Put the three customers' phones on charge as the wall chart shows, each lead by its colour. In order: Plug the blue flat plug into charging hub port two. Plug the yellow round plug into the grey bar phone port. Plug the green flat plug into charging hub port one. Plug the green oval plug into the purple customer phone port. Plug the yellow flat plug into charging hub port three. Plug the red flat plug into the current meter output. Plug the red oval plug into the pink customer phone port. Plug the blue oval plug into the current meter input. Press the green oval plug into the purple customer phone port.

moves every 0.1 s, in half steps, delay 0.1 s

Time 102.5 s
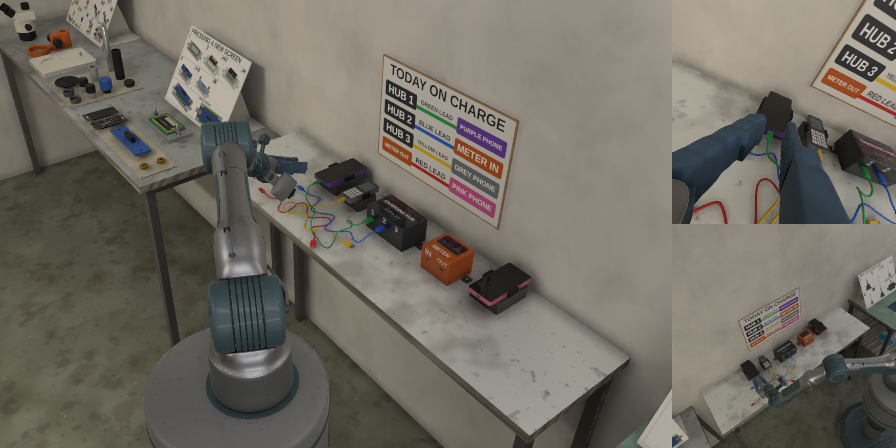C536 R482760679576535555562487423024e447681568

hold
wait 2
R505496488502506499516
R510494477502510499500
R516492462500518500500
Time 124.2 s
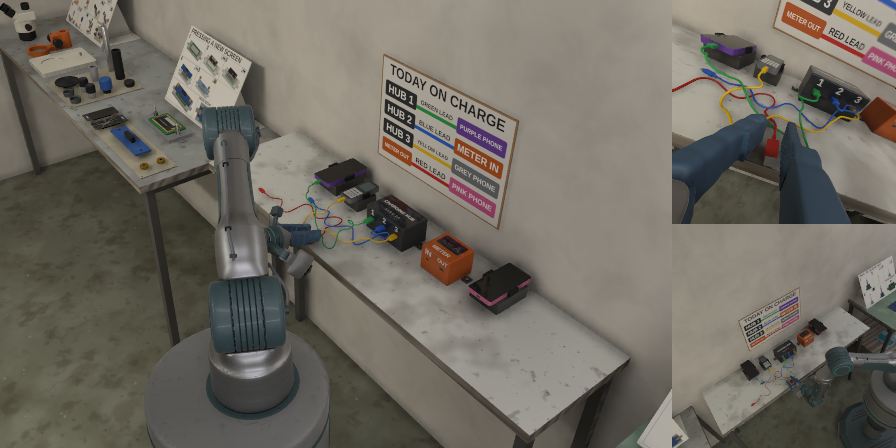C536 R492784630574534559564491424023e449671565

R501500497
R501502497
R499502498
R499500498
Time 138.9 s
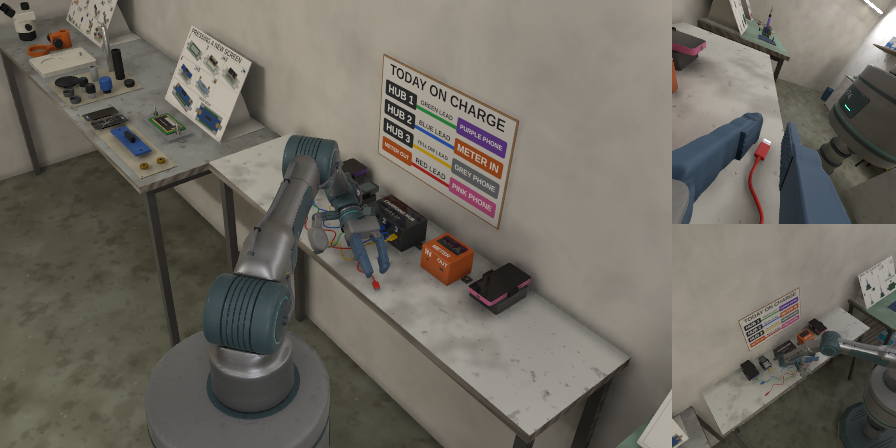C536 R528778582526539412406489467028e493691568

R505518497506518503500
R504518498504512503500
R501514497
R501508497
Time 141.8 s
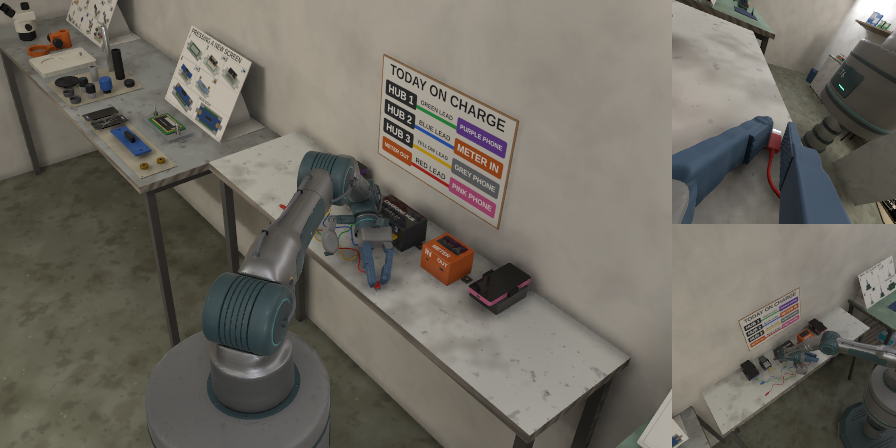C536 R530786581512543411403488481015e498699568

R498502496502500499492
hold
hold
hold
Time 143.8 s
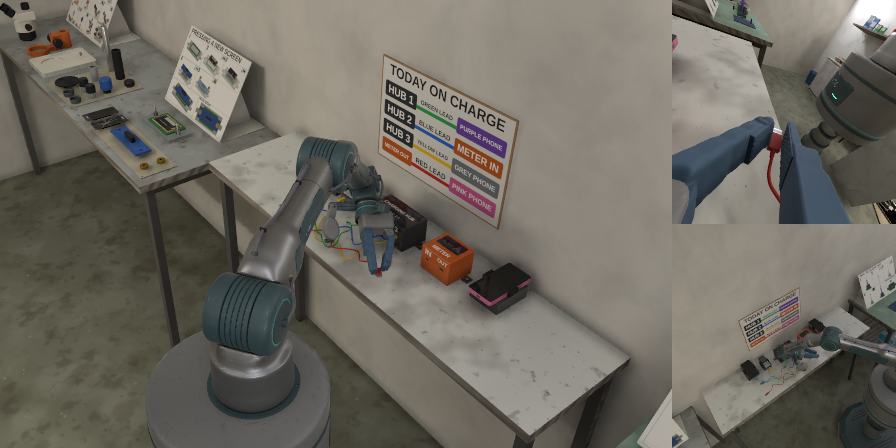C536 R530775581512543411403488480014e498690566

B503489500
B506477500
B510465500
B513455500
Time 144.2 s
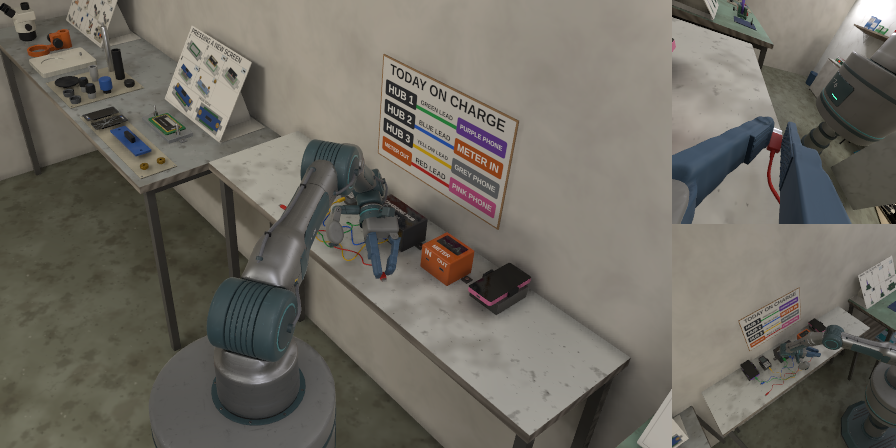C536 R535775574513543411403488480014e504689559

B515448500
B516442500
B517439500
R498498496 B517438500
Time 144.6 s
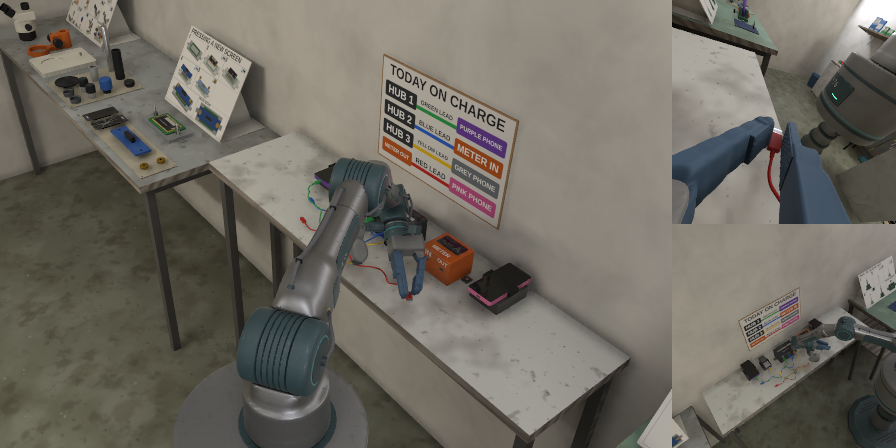C536 R551775554512543411403488480014e519690539

B517440500
B515445500
B513452500
B511461500
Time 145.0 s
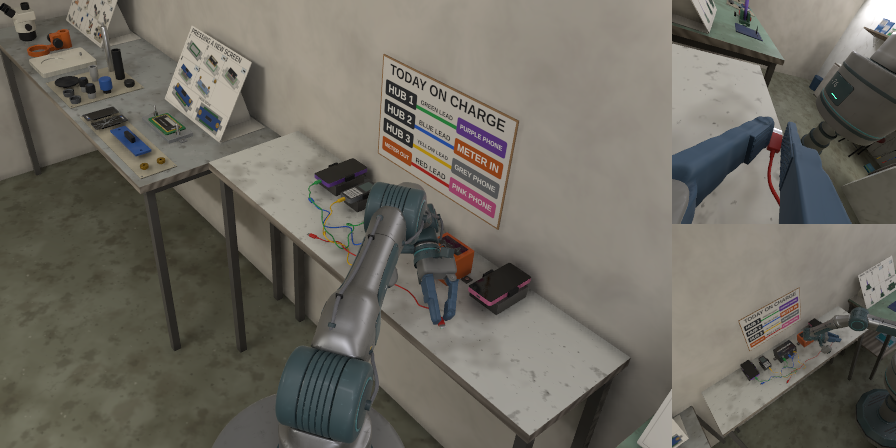C536 R566775534512543411403488480014e534690520

B508472500
B504485499
hold
hold
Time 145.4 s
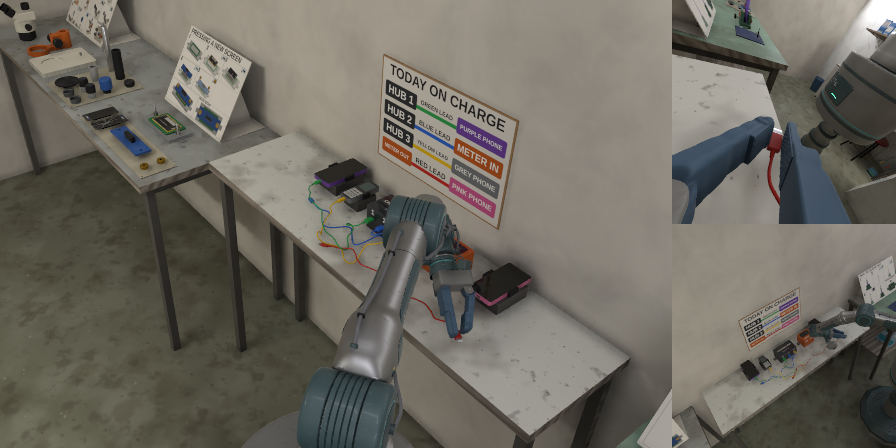C536 R571775528512543411403488481014e539690513

hold
hold
R500496496
hold
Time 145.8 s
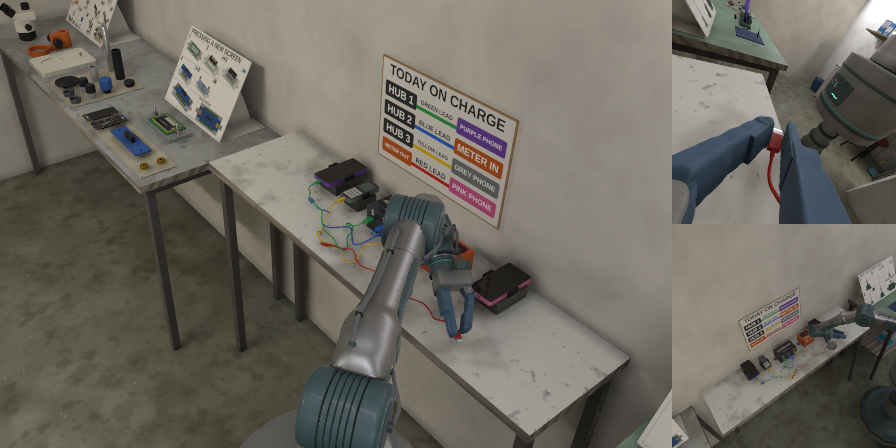C536 R571775528512543411403488481014e539690513

hold
hold
hold
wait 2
R503498492500496500500
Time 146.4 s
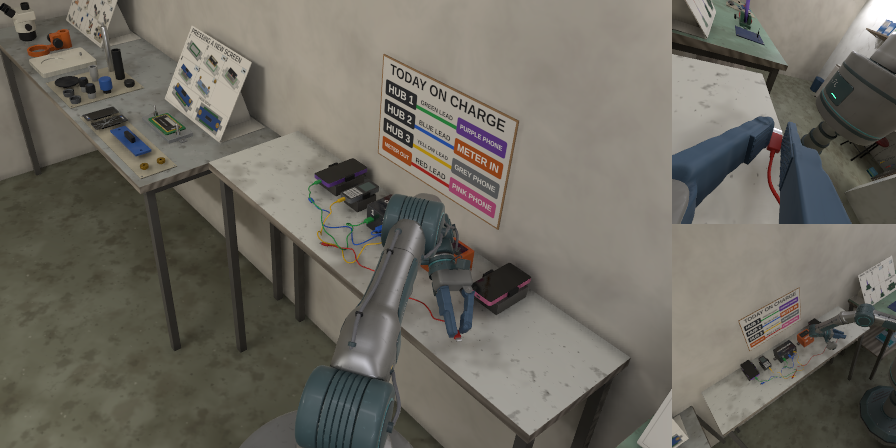C536 R571775528512543411403488481014e539690513

R509498486500492500500
R518496479500486500500
R527494470500480500500
R531494465502474499500
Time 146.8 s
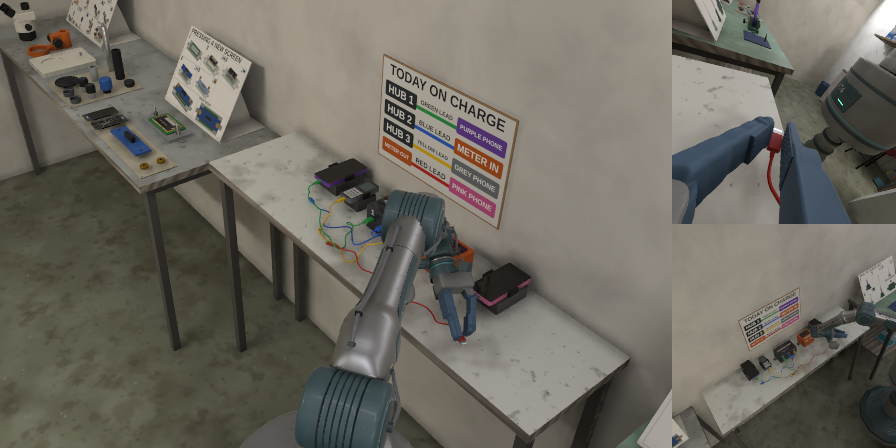C536 R575775525521543412405487471014e539685513

R533496464502472499500
R533496464500472500500
R535496463500472500500
R535496463500472500500
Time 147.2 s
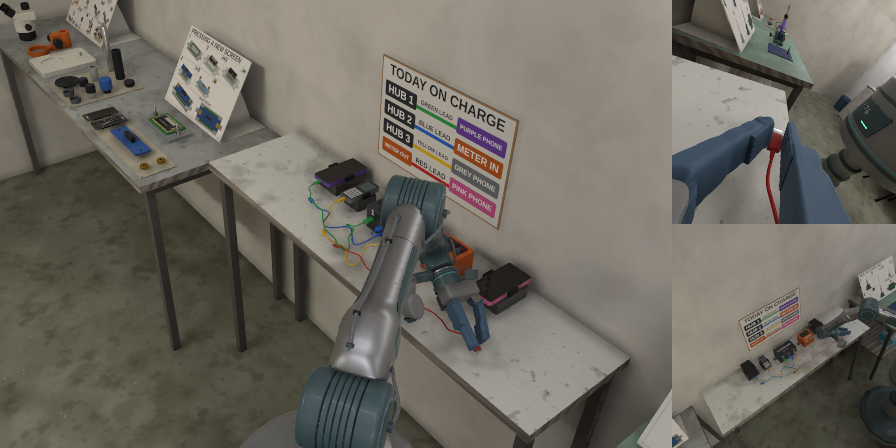C536 R583775517539543419413487452014e538676510

R533496464502472499500
R531496465502474499500
R527496470500478500500
R520496478500484500500
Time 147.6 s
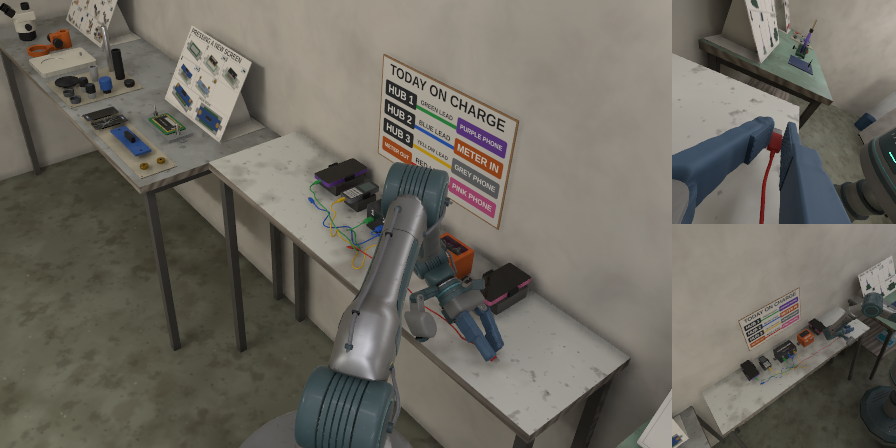C536 R590775511554543428424488436014e538668507

R513496486500488500500
R507496492
hold
hold
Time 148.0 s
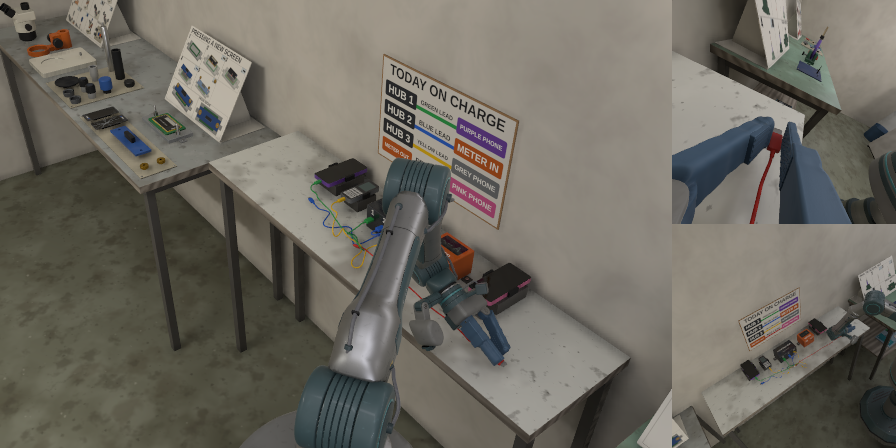C536 R592774509558543431428488432014e538666506

hold
hold
hold
R500498496
hold
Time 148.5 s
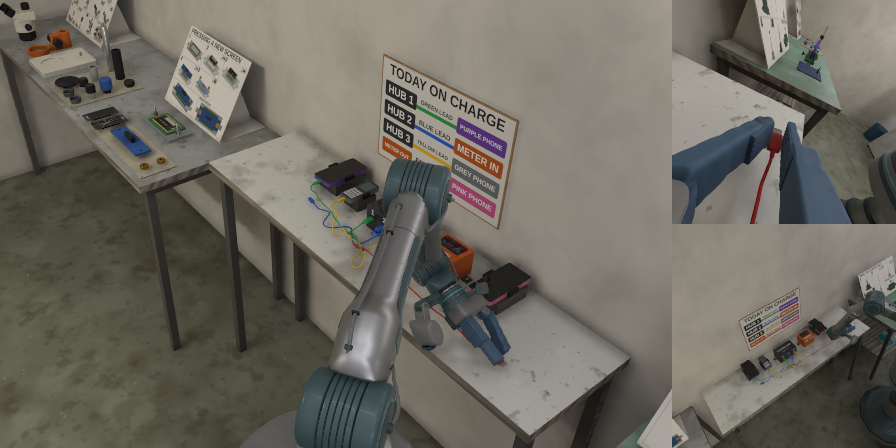C536 R592775509558543431428488432014e538666506

hold
R500496496
hold
hold
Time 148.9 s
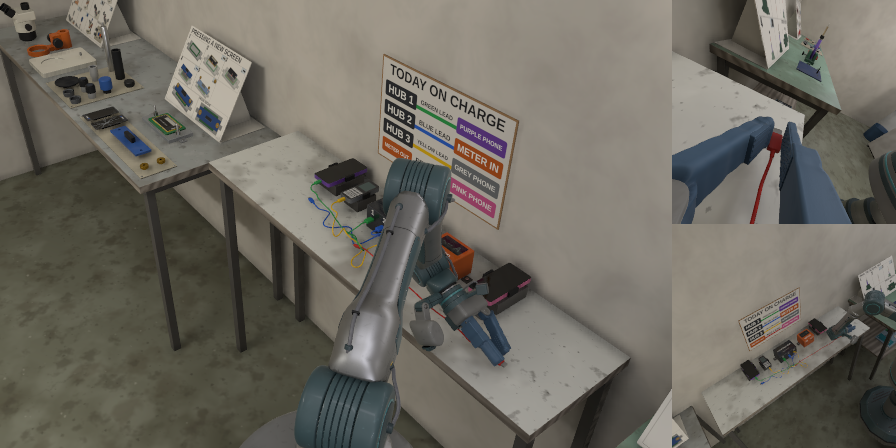C536 R593774509558543431428488432014e539666506

R499486498500498500500
R500472500
R502452499500494500500
R503434501500492500500
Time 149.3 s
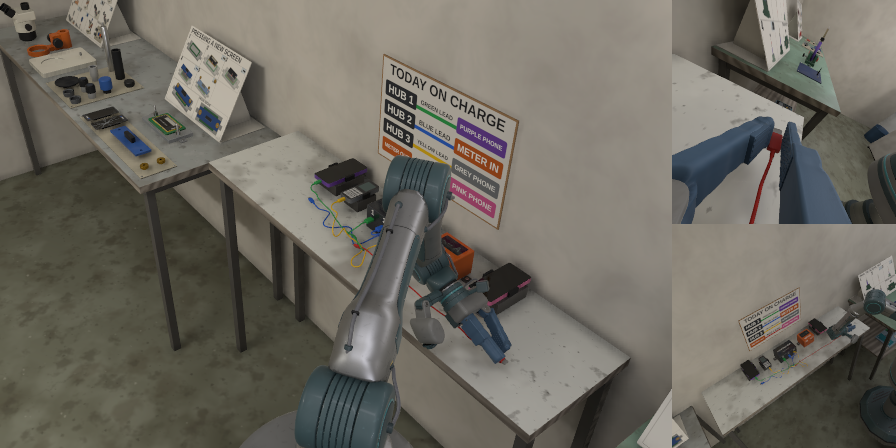C536 R593771510559543431429487431014e538661504

R503420505500492500500
R502416508499494498500
R499416507499494498500
R497414508
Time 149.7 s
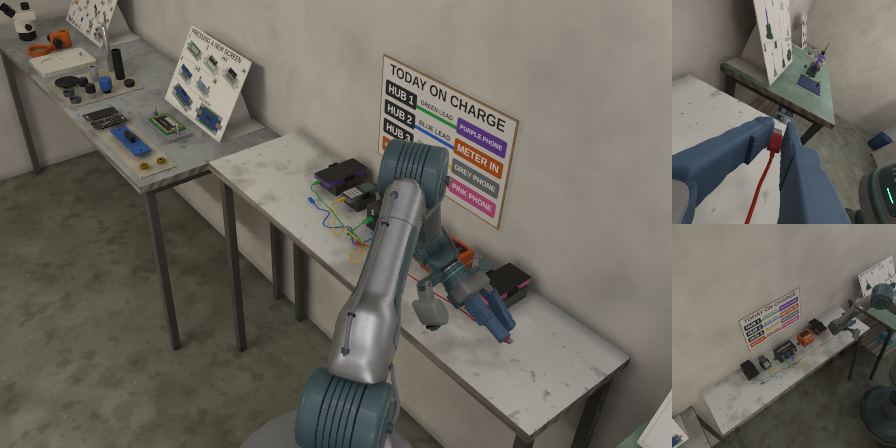C536 R593754511563543435433488427014e534649498

R495414512
R493416513
R492416515
R491414516
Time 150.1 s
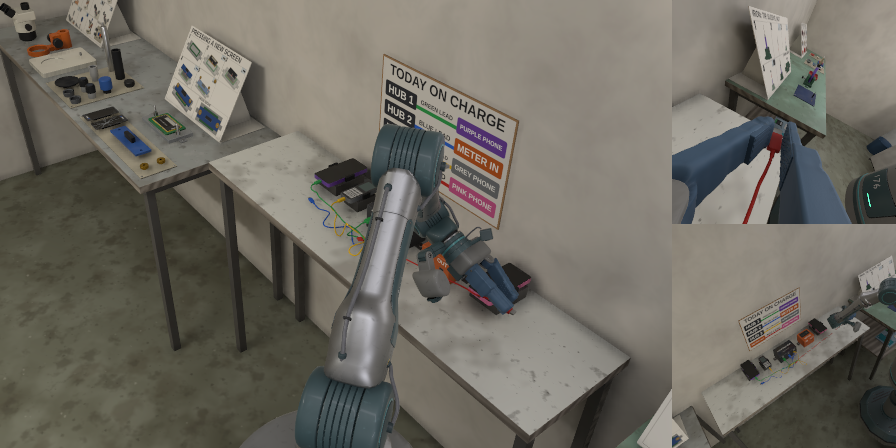C536 R592736514564543436434488426014e530640491

R487416518
R486418521
R485418524
R485418524500500500500
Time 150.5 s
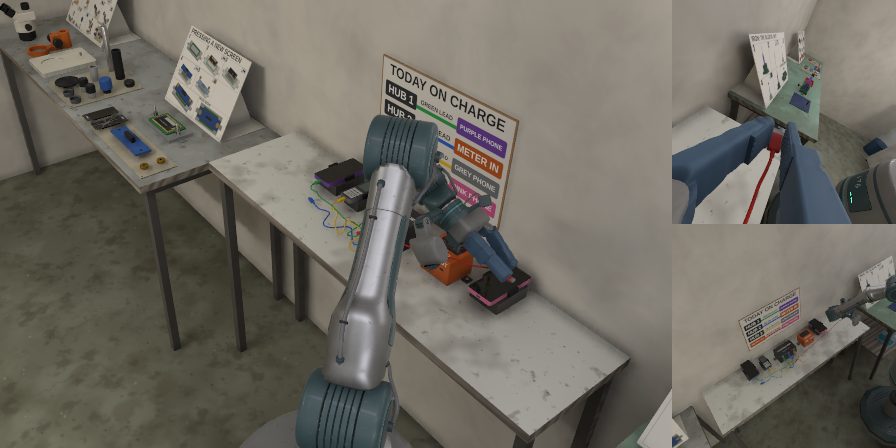C536 R589718519563543436434488426014e527634486

R484422525
R483424527
R483428527
R484434525
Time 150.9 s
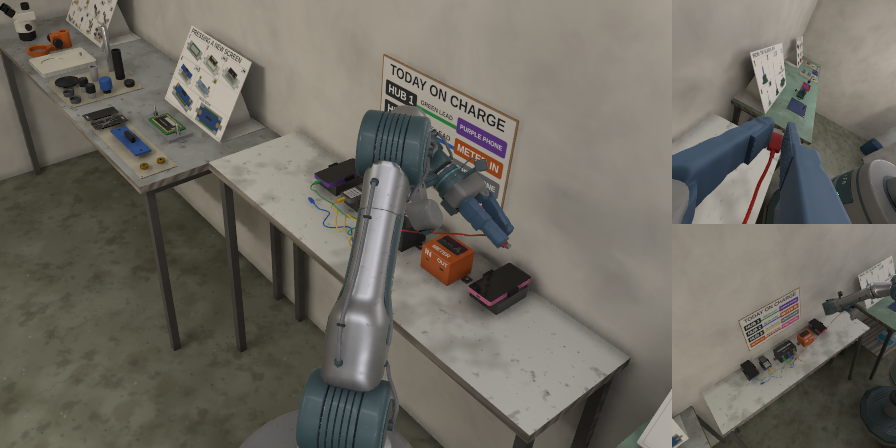C536 R586702526563544436434488426014e524631484

R487450518
R491468509
R496484502
hold
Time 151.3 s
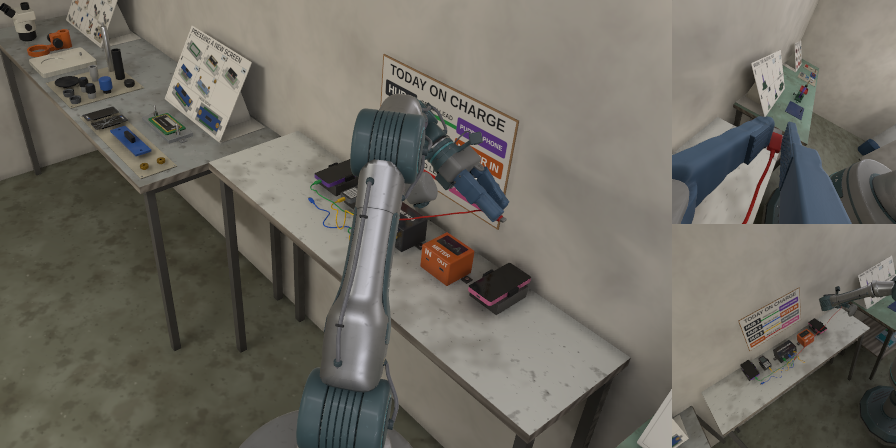C536 R583693529563543436434488426014e523631484

hold
hold
hold
hold
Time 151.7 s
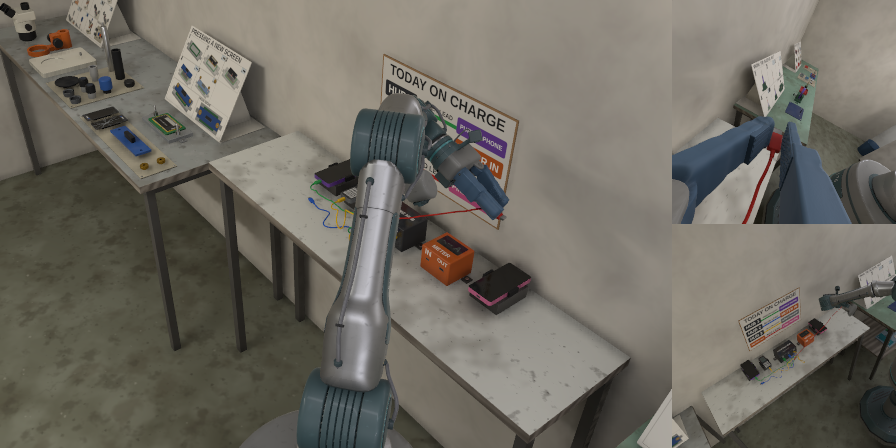C536 R583693529563543436434488426014e523631484

hold
R501494493
R502492490
R503490489
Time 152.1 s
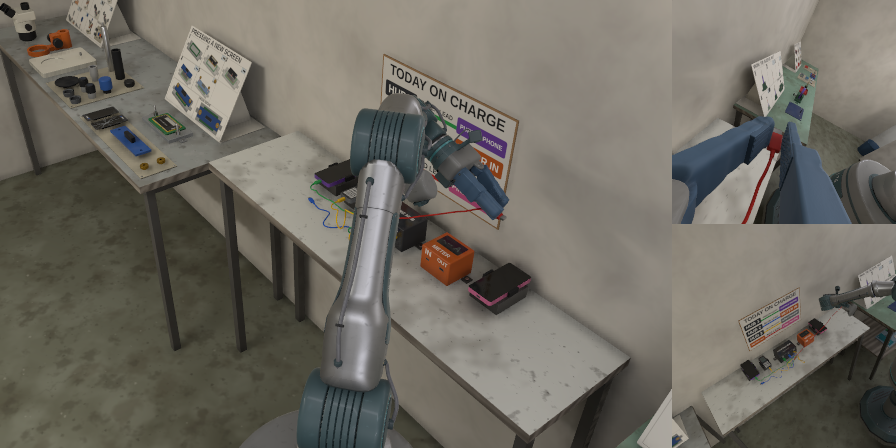C536 R583693529563543436434488426014e523630484

R505490488
R505490488
R503490489
R503490489
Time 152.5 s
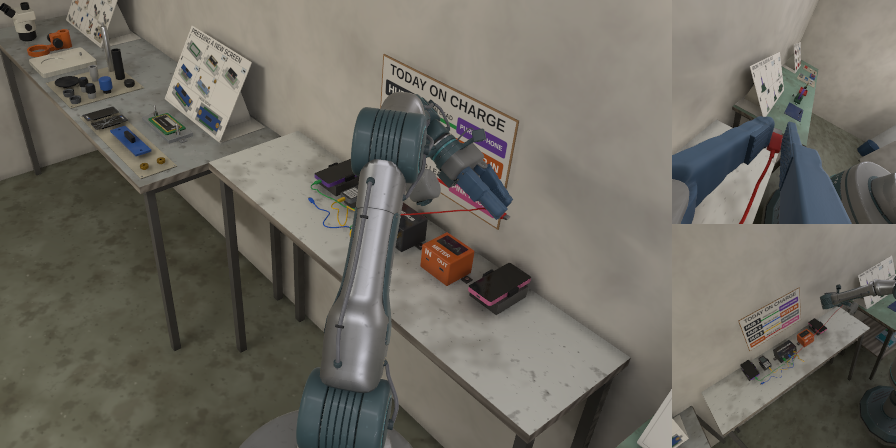C536 R585691527563543436434488426014e523629482

R503492489
R503492489
R504490486
R504490486
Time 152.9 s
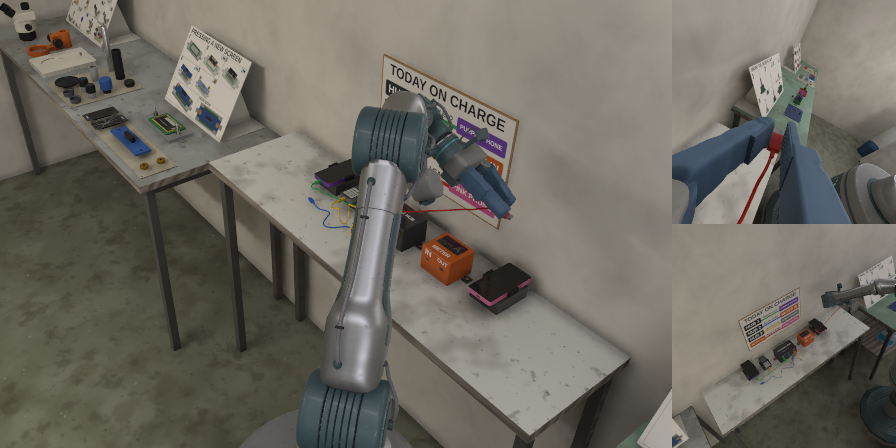C536 R586690526563543436434488426014e523628481

R504490486
R503490489
R503490489
R505490488
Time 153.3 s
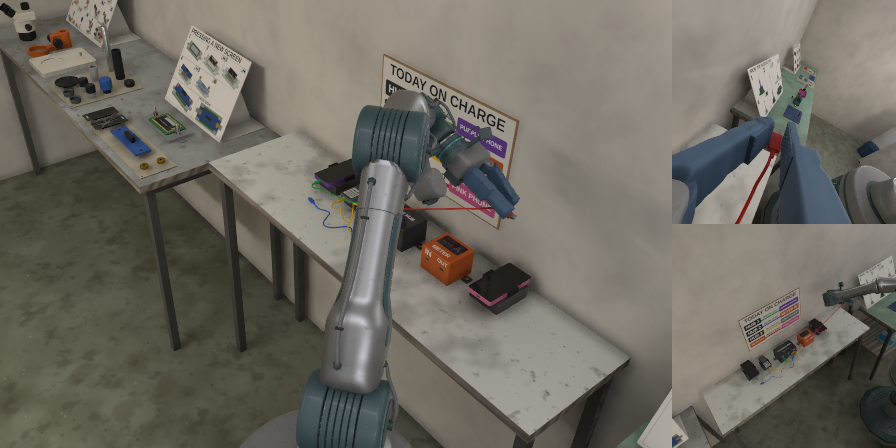C536 R587688524563543436434488426014e523627479

R505490488
R504490486
R504490486
R504490486
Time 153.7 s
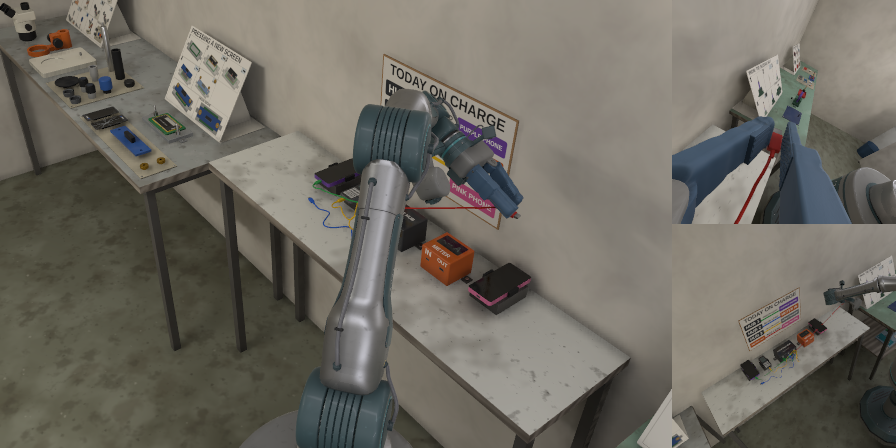C536 R588687522563543436434488426014e524626477

R496498497
hold
hold
hold
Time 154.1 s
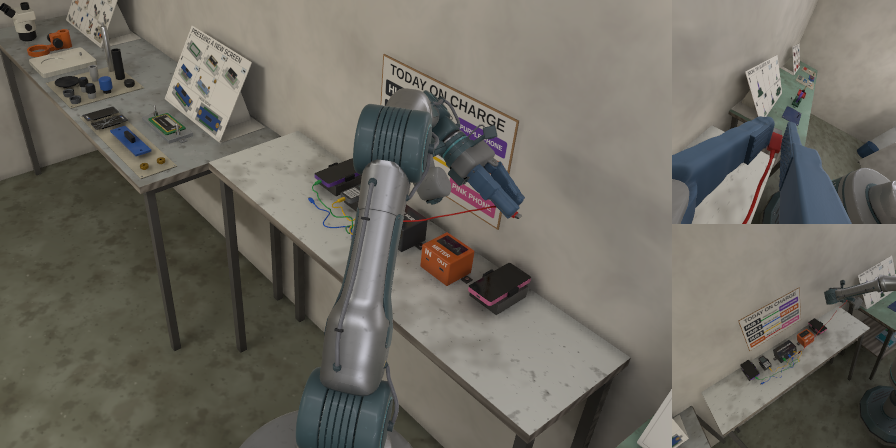C536 R588687522563543436434488426014e524626478

R500498496
hold
hold
hold
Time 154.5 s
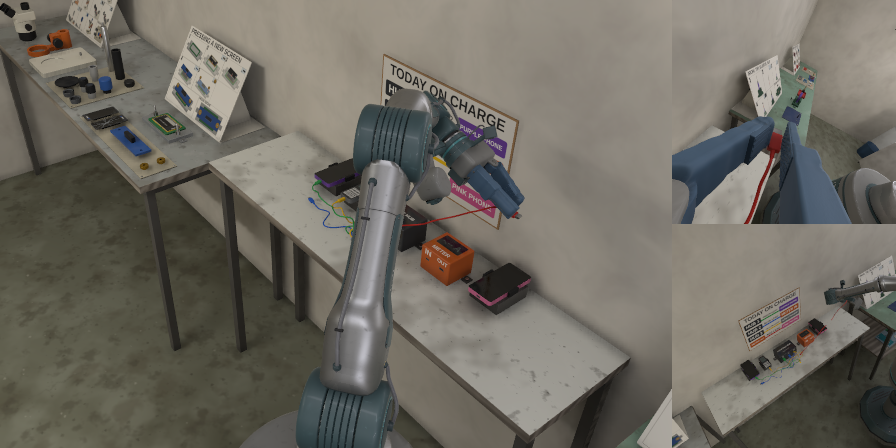C536 R588687522563543436434488426014e524626478

hold
hold
hold
hold
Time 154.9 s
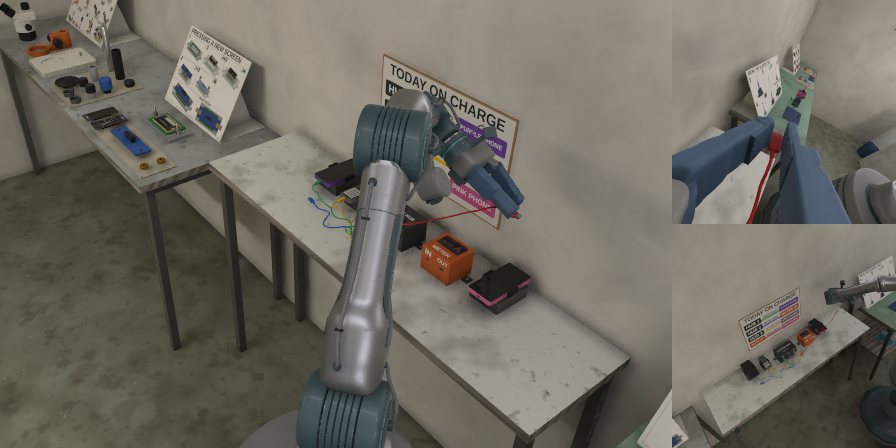C536 R588687522563543436434488426014e524626478

hold
hold
hold
hold
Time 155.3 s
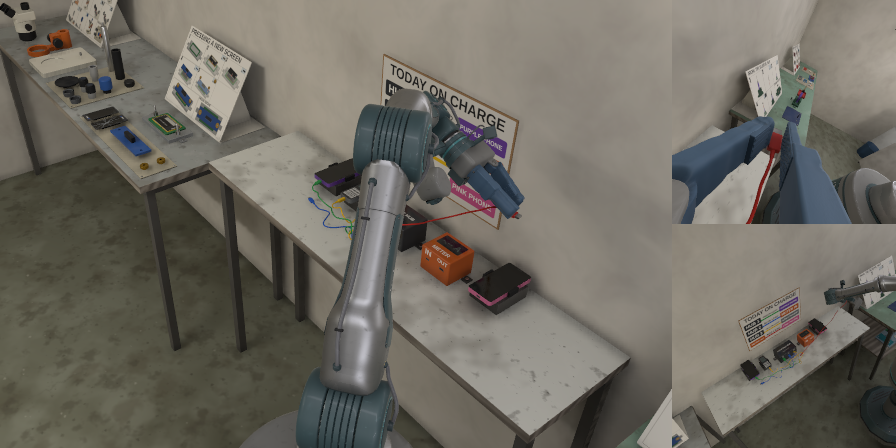C536 R588687522563543436434488426014e524626478

hold
hold
hold
hold
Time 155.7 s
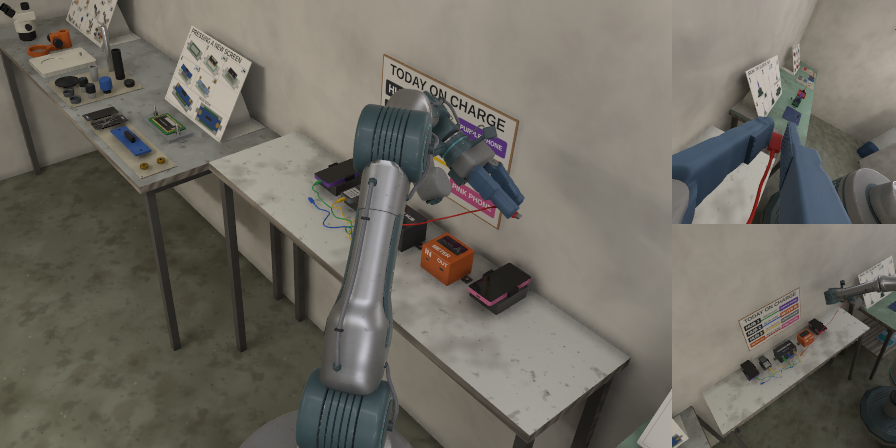C536 R588687522563543436434488426014e524626478

hold
hold
hold
hold
hold
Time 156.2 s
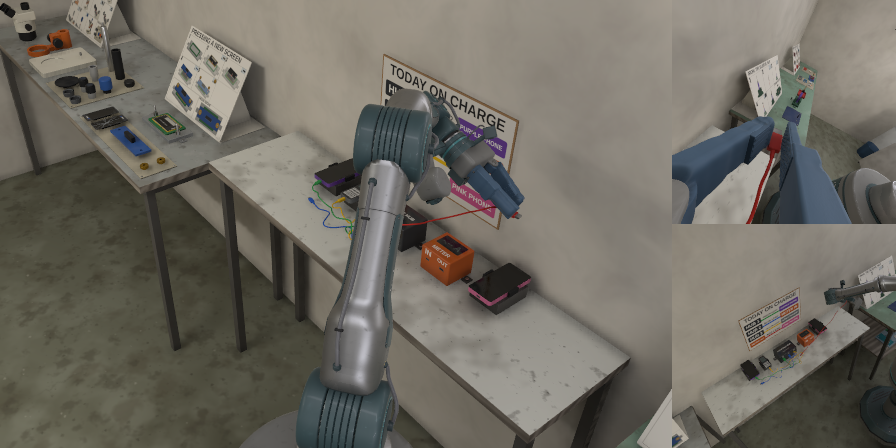C536 R588687522563543436434488426014e524626478

hold
hold
hold
hold
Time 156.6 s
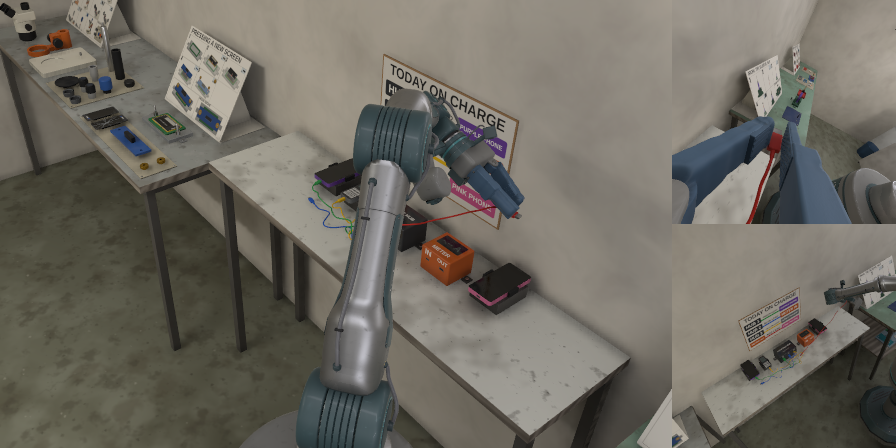C536 R588687522563543436434488426014e524626478

hold
hold
hold
hold
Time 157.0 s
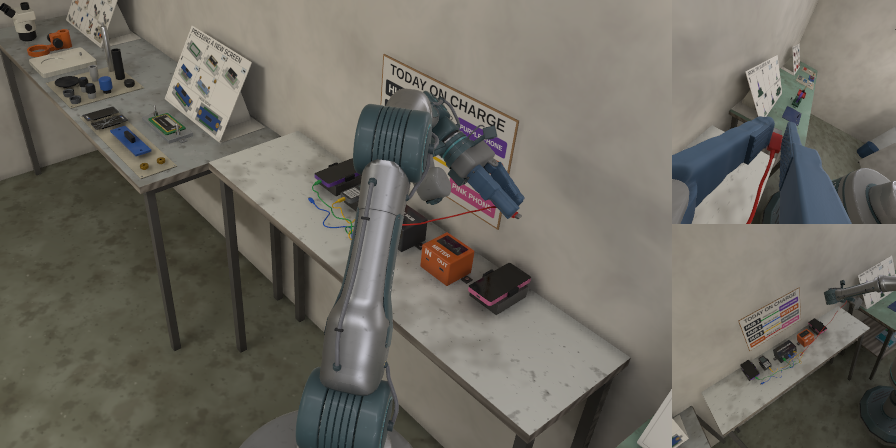C536 R588687522563543436434488426014e524626478

hold
hold
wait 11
R503508492
R506520486
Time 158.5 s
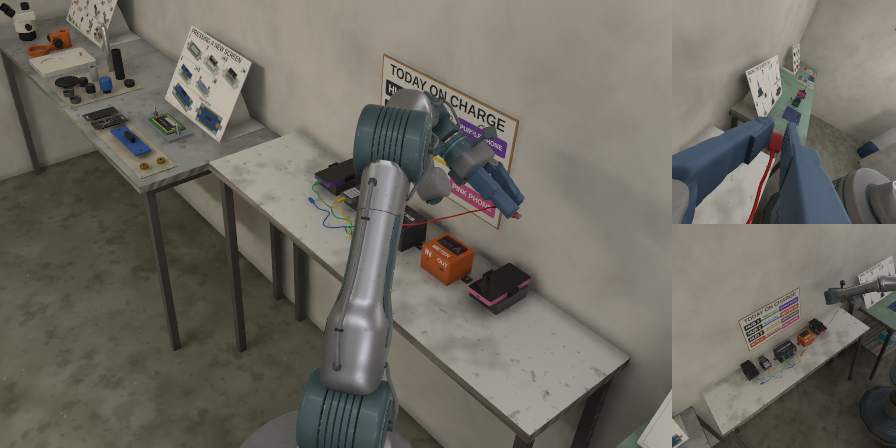C536 R588687522563543436434488426014e524626478

R512540476
R517556468500502500500
R523566463
R525572462501504502500
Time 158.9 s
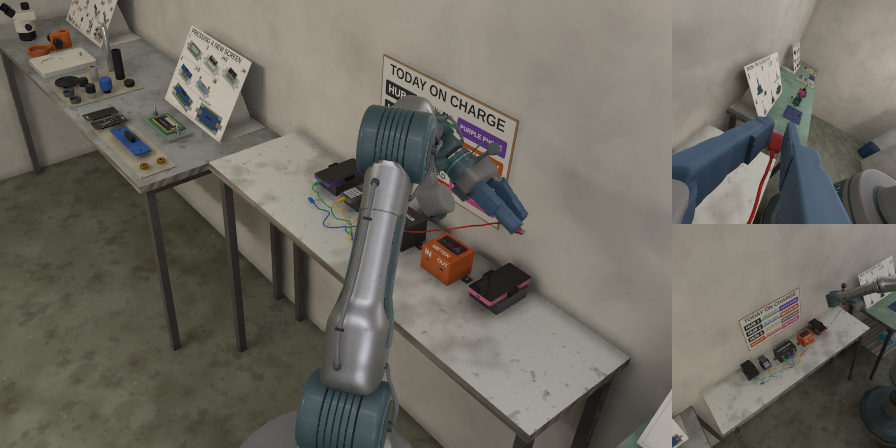C536 R592697517563542435433487427014e527627478

R522574461
R521574462
R520574465502500499500
R518576466
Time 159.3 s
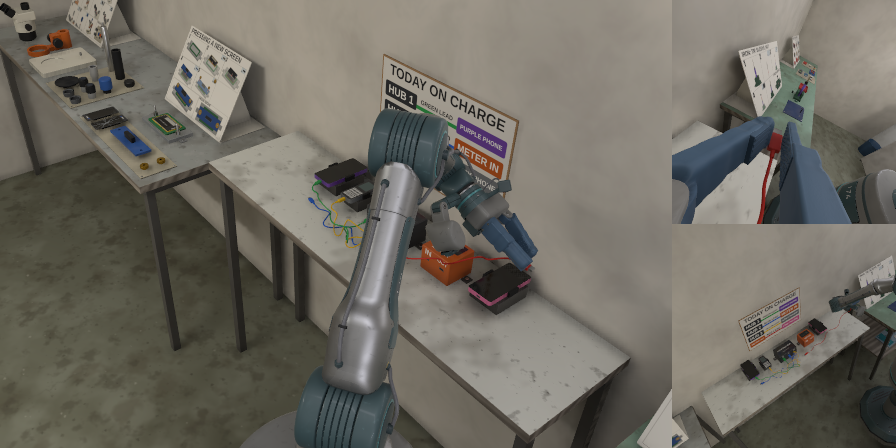C536 R597714510562543434432487428014e531631481

R517578468
R517578468
R517578468
R515578469
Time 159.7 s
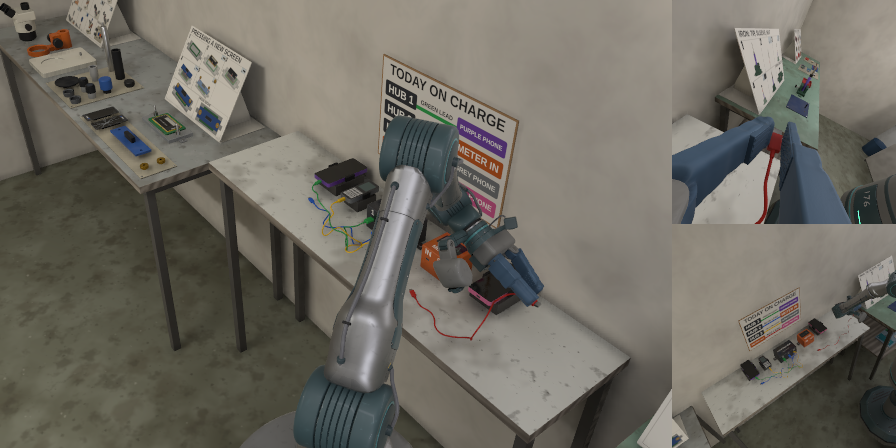C536 R602732504562542434432488428014e537637486

R516578474
R516580474
R515580476
R516578478
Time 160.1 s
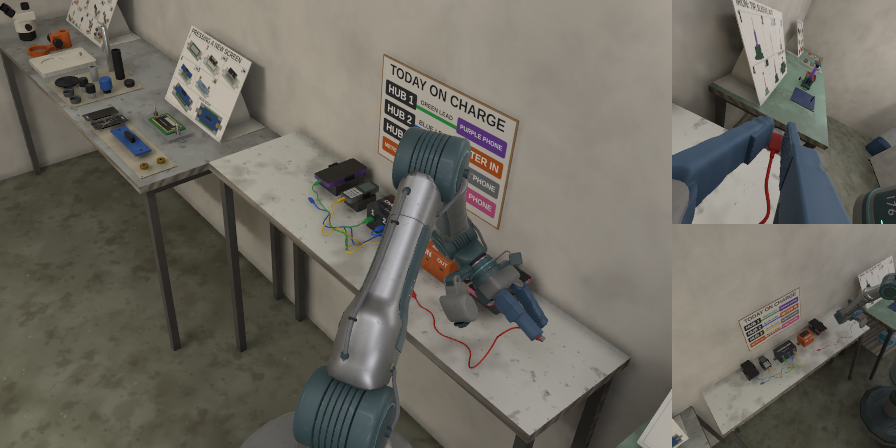C536 R606750498562542434432487428014e543646492

R514574479
R512566480
R508548485
R504530491
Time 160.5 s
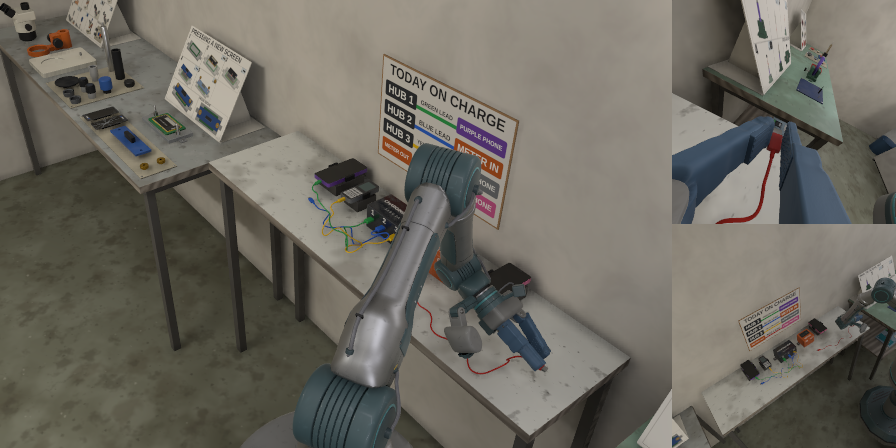C536 R609765495562543434432487428014e548656496

R502512495
hold
hold
hold
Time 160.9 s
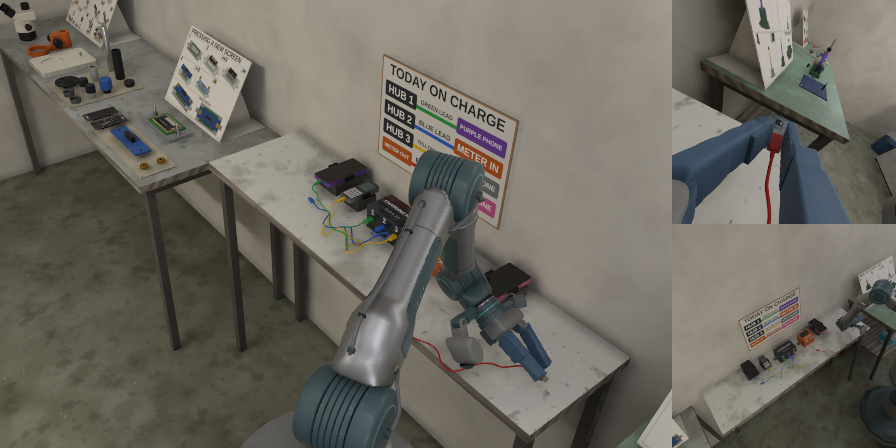C536 R610768494562543434432488428014e549657497

R497498499500502500500
hold
R499490498500500500500
R500476496500498500500
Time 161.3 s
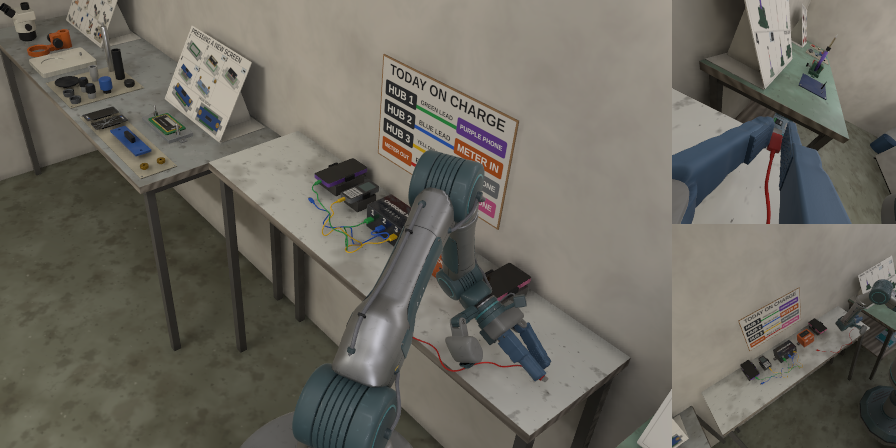C536 R610768494561543434431487428014e549657496

R500454496500496500500
R498428496500496500500
R498410496500494500500
R498400496500494500500
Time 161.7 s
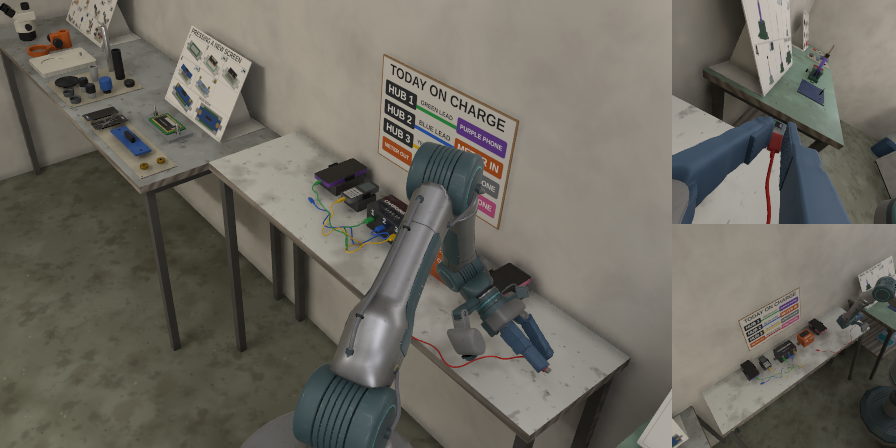C536 R610757494563543436434487426014e545646490

R500396496499494498500
R500394496499494498500
R500394496499494498500
R498394496500494500500
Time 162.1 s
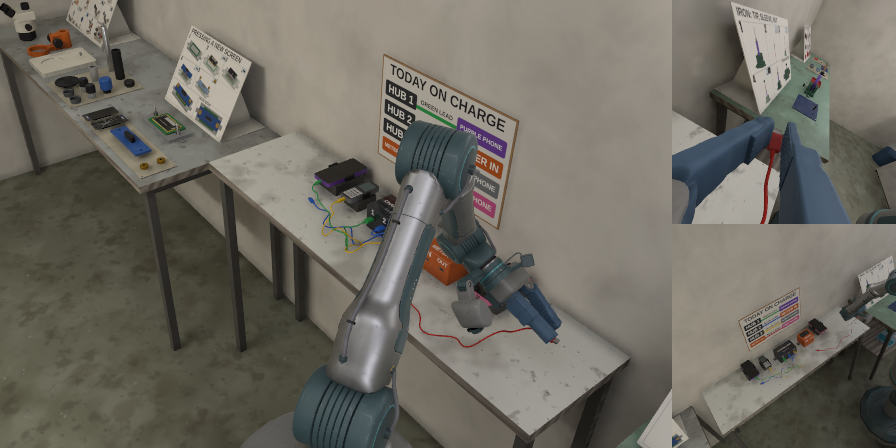C536 R610735494567543439438487423014e539631478

R498396496500494500500
R500396496499494498500
R500396496499492498500
R500394496499492498500
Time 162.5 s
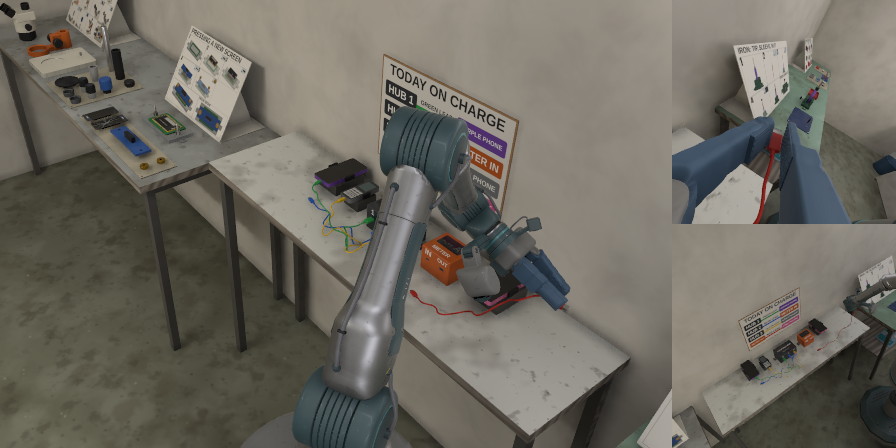C536 R610712493570543443442487419014e531620465

R500396496499494498500
R498404496500494500500
R498422496
R500444496499496498500
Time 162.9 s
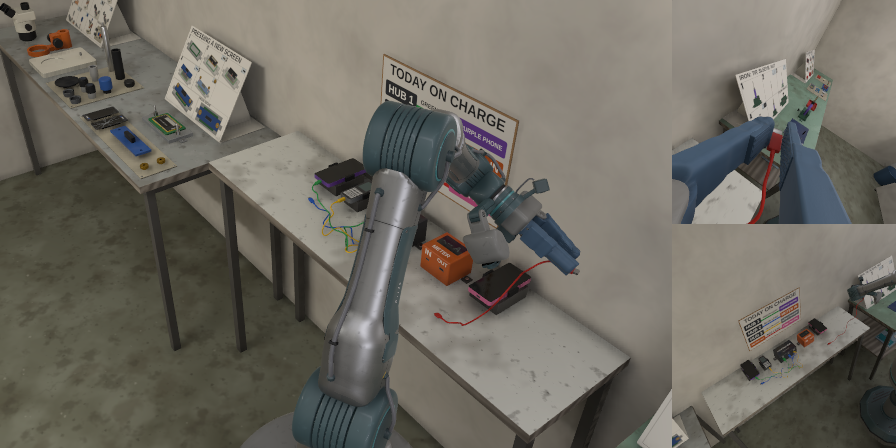C536 R610691493573544447446487417014e526613454

R501468497
hold
hold
R498498496
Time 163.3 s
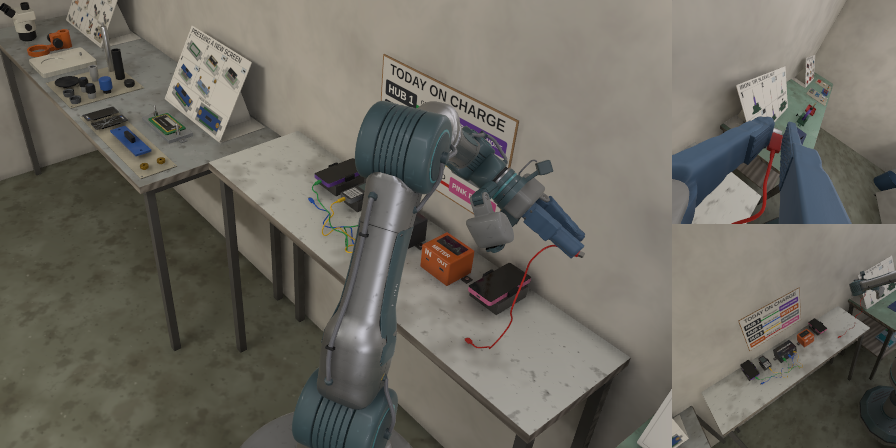C536 R610686493574543447447487416014e525613453

hold
hold
hold
hold
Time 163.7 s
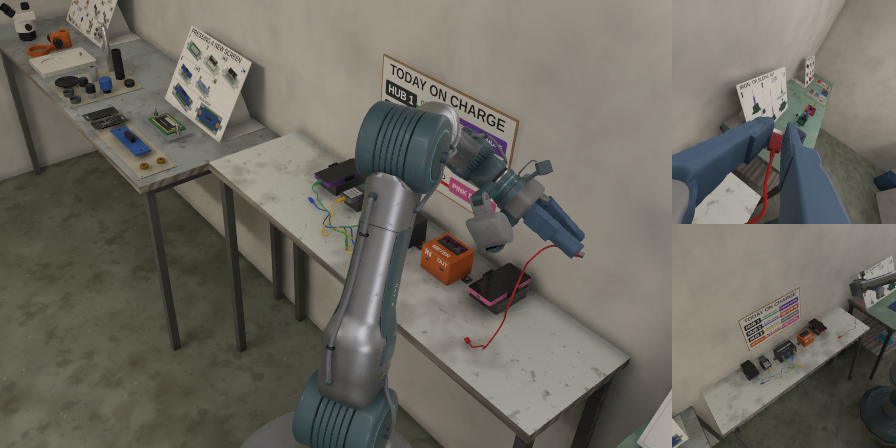C536 R610686493574543447447487416014e525613452

R496498497
hold
hold
hold
